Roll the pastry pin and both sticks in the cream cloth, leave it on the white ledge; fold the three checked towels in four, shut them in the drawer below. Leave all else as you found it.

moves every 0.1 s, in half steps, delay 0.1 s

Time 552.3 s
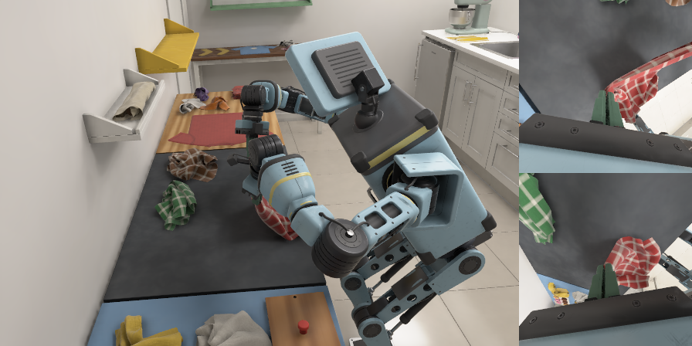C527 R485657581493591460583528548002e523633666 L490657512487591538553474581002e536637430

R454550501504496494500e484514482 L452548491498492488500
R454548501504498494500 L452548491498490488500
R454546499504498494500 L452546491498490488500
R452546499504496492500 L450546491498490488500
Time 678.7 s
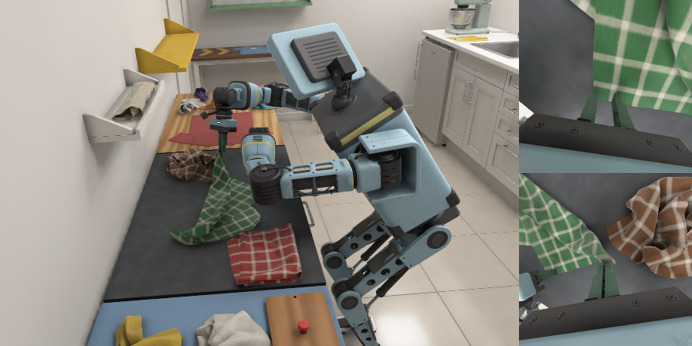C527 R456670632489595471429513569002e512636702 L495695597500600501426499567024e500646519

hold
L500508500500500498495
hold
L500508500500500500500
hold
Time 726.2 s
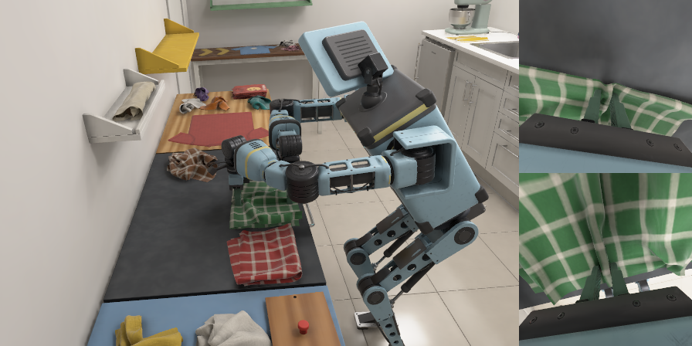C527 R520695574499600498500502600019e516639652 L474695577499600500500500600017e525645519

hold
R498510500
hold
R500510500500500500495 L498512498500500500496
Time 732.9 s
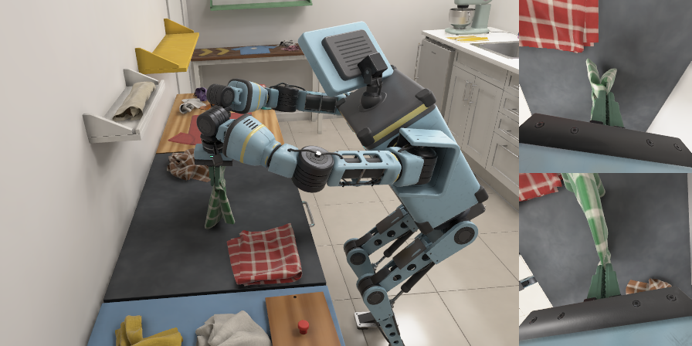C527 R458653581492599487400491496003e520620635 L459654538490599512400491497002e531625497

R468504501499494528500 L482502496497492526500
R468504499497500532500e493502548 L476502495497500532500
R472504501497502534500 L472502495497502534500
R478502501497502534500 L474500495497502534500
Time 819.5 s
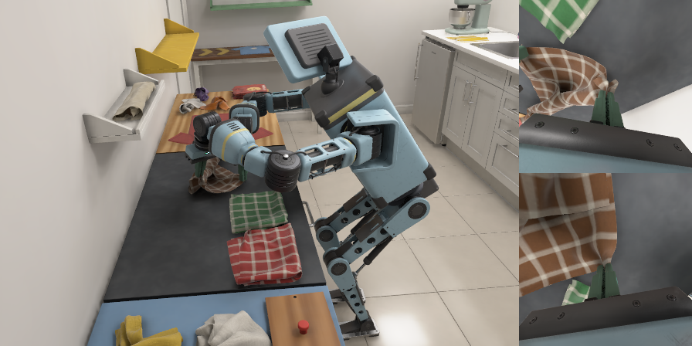C527 R477686607496600495574506567002e489639685 L440666581475594521423494436002e511636521

R494444516498494504500 L498476508502496500500
R494444516498494504500 L500476508504496500500
R494444518496492506500e499468526 L500472508504492498500
R491446522494488506500e499470530 L500470510506490498500
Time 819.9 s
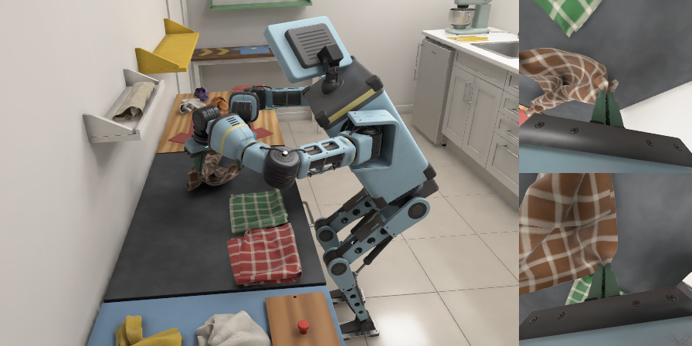C527 R476674611492599492570511570002e489633690 L440661583475594522426496433002e510633523

R491444530494486508500e501472538 L502466510506488498500
R491442534494486508500 L504462508506484498500
R489440538494486508500 L506456510506484498500
R489442544494486506500 L508456510506486498500
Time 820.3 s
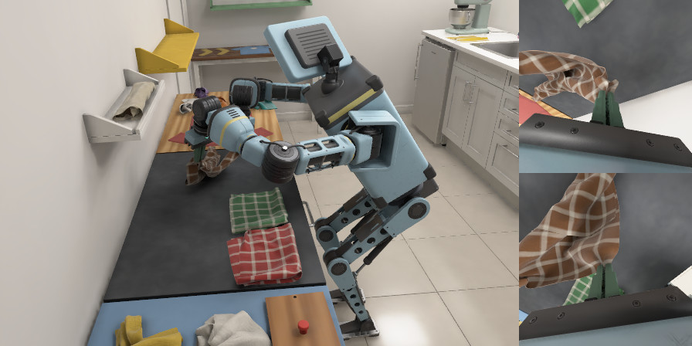C527 R474661618487598486562519576002e490627699 L441652585474593524433500425002e510630524

R489438546494486508500 L508450510506486498500
R489436548494486508500 L510448510506486498500
R489436548494486508500 L512446510506486498500
R489434546494486508500 L512444510506484498500
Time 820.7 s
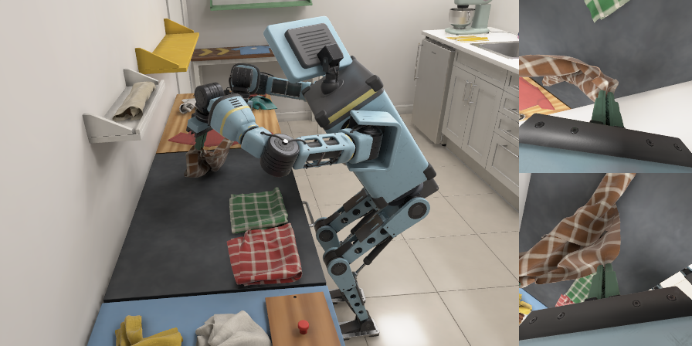C527 R471645630482596479550528582002e492623710 L443639588472593526443505418002e509624526

R489436544494484508500 L512444508506484498500
R489434542494484508500e515474538 L512442508506486500500e504462508
R489434536494486506500e515474532 L512442508506486500500
R491434530494486508500e513476524 L514442506508486498500
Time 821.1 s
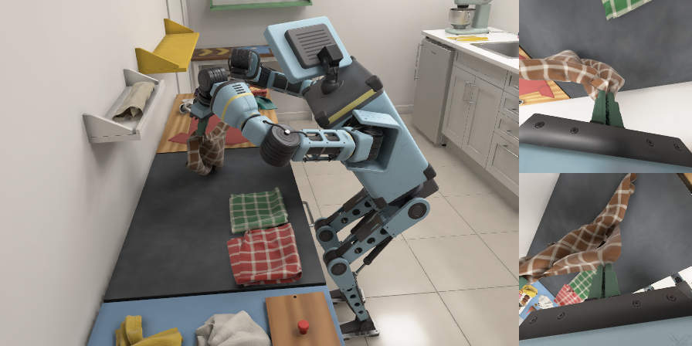C527 R469632638479594473540534585002e495618718 L446628589470592526452509413002e510617527

R489432526494486510500 L516440506510486496500
R489428524496486510500e518462516 L520436506512486496500
R491424522496486510500e522452515 L524430509514486498500
R491418522496486510500e518458506 L526424509514486498500
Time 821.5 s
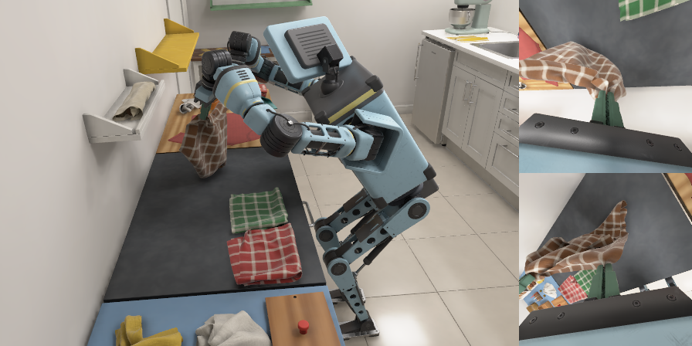C527 R467616644476591467528540588002e499610722 L450614591469590531461518410002e512610529

R489416522496486510500e514462498 L528420509514486496500
R490416520496484510500e514462494 L530420509514486496500
R492416518496484510500 L532420507512486496500
R494418518496486510500 L532418507512486496500
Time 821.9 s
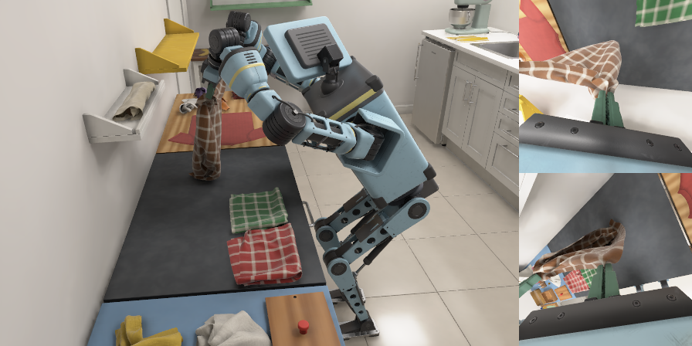C527 R465597648473588461514544589002e502601720 L457596592468587537472528408002e514601532

R494422516496486510500 L532422509514486496500
R492428514496486510500 L530428507514486498500
R492436510496486512500 L526438507514486498500
R494446508498486512500 L522446507514486496500
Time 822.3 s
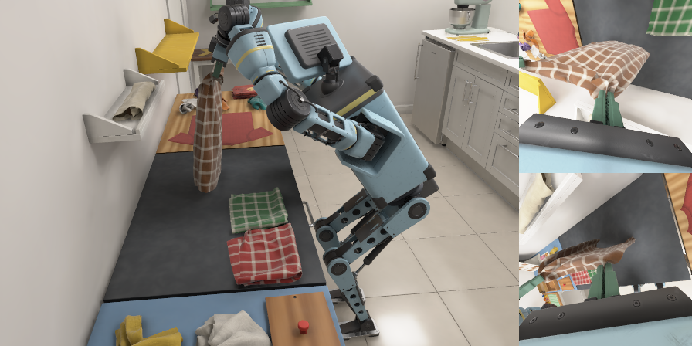C527 R463579652470584454499548588002e504594717 L464578594465583543484539410002e517593535

R496458506496486510500 L518456504514486496500
R496468502496486510500 L512468502512488498500
R496484502 L506482502508492498500
hold
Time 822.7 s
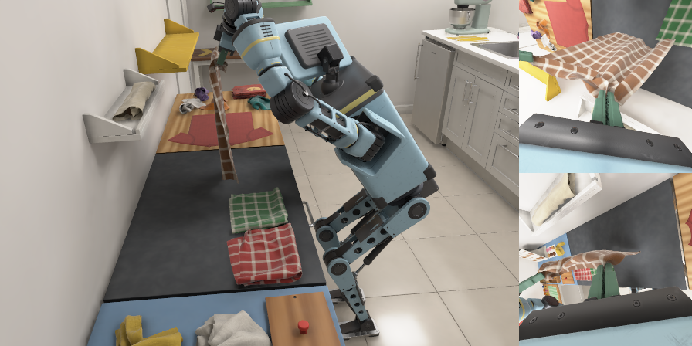C527 R462573652470581450490549587002e506591715 L466572595463581546491546412002e519590536

R500500500
hold
hold
hold
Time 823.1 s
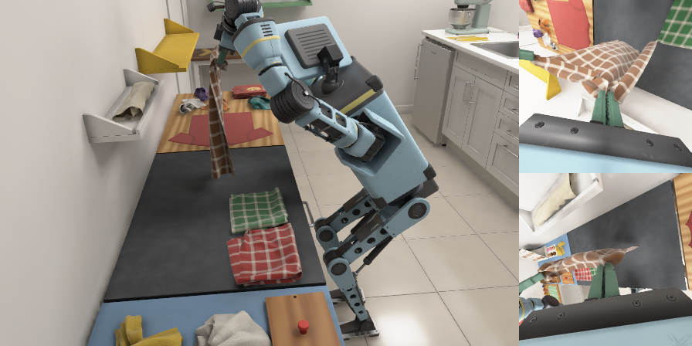C527 R462573652470581450490549587002e506591715 L466572595463581546491546412002e519590536

hold
hold
hold
hold
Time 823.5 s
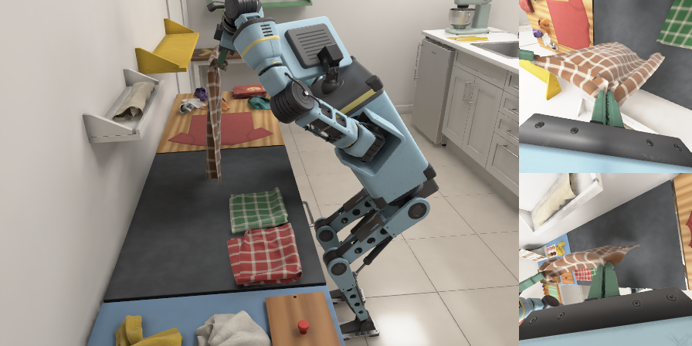C527 R462573652470581450490549587002e506591715 L466572595463581546491546412002e519590536

hold
hold
hold
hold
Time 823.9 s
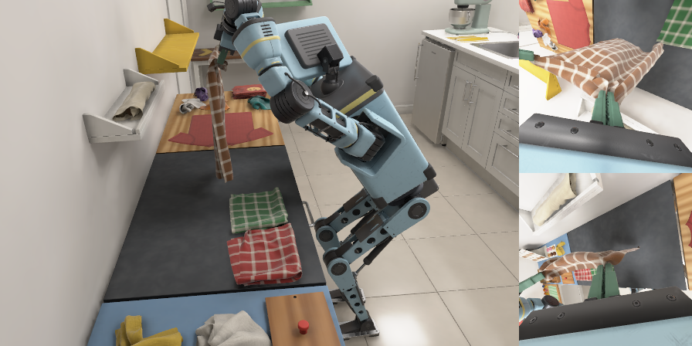C527 R462573652470581450490549587002e506591715 L466572595463581546491546412002e519590536

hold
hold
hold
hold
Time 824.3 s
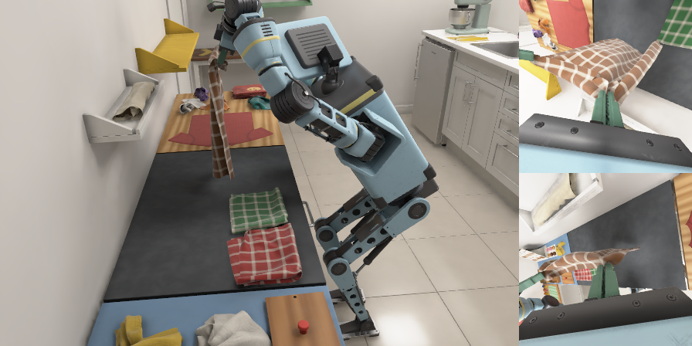C527 R462573652470581450490549587002e506591715 L466572595463581546491546412002e519590536

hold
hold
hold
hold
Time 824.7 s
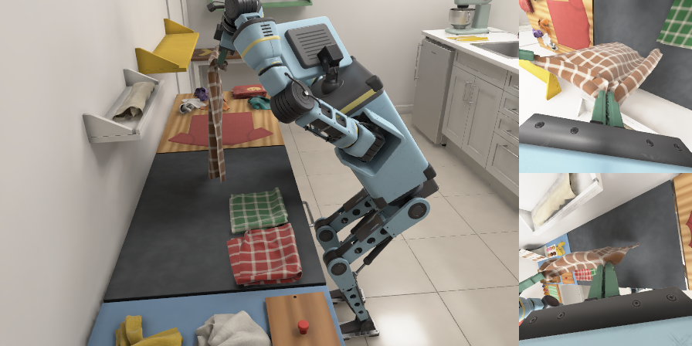C527 R462573652470581450490549587002e506591715 L466572595463581546491546412002e519590536

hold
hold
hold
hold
